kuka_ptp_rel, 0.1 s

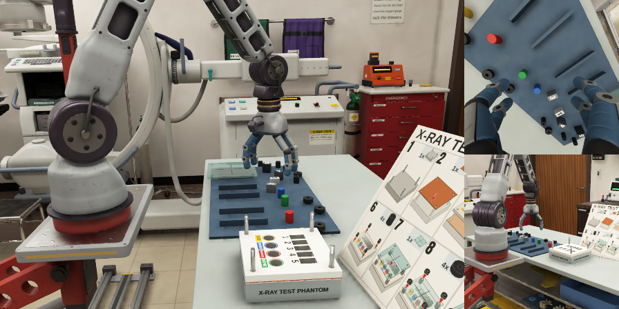R joints -23 22 122 2 34 -120, 694 182 112, 2 3 -100, -79 62 0, 103, tips 18 -59 147, 18 60 147, -18 60 147, -18 -60 147. Torso joints 425. Base. Camera 540 -774 405, 5 96 -26, 100 -6 -3

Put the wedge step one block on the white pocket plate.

PTP_REL {A1 -0.87, A2 0.81, A3 -0.90, A4 -0.90, A5 -0.37, A6 10.87}
GRIP(89.8)
SET_thumb({thumb_x 0.0, thumb_y 1.7, thumb_z 0.0})
SET_index({index_x 0.0, index_y -3.1, index_z 0.0})
SET_middle({middle_x 0.0, middle_y -3.6, middle_z 0.0})
SET_ring({ring_x 0.0, ring_y 3.1, ring_z 0.0})
